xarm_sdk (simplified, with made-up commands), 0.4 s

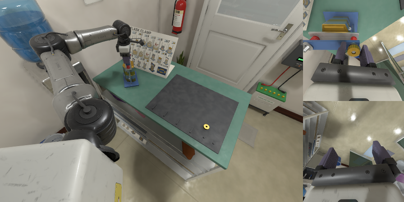R 479 -336 299, 0 0 -100, 0 -100 0, 94. L 98 758 227, 0 0 -100, -8 -100 0, 39. Base. Head 83 53. Camera 169 74 675, 7 60 -80, 99 -12 0
right.set_servo_cartesian([478.9, -335.6, 299.4, 179.9, -0.1, 0.0])
right.set_gripper_position(850)
left.set_servo_cartesian([98.2, 757.7, 226.6, 179.8, -0.1, -4.7])
left.set_gripper_position(353)
base.move(0.0, 0.0, 0.0)
head.move(83.1, 52.7)

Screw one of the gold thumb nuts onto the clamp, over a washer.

right.set_servo_cartesian([478.8, -335.5, 299.3, 180.0, 0.0, 0.0])
left.set_servo_cartesian([98.2, 757.8, 226.5, 180.0, -0.1, 19.5])
left.set_gripper_position(190)
head.move(83.0, 52.7)
